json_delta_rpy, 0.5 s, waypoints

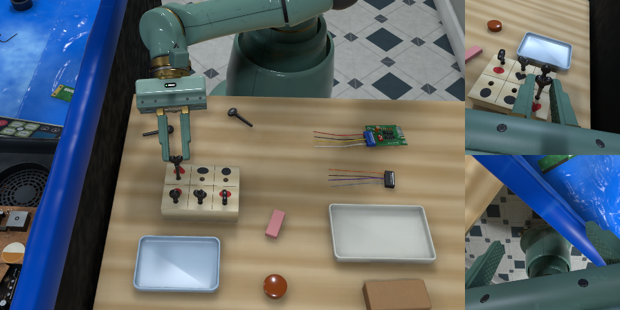R 520 -78 204, 0 0 -100, 0 -100 0, 110. L 739 199 91, 65 56 -51, 64 -77 -2, 21. Camera 1094 542 721, -51 -34 -79, -57 82 2

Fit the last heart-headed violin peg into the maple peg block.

{"right": {"position": {"x": -0.2, "y": 0.2, "z": 0.1}}, "left": {"position": {"x": -0.5, "y": -0.2, "z": -7.1}, "grip": 0.00}}
